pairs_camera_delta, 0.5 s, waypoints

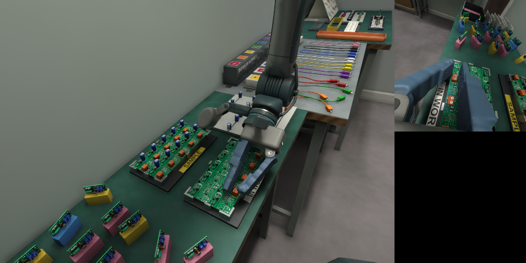R 71 115 469, -45 87 -22, -81 -29 51, 15. Base. Camera 424, -9 -80 -59

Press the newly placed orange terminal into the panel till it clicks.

position x=+15 y=-2 z=+3 | base forward=+0 left=+0 turn_left=+0.0
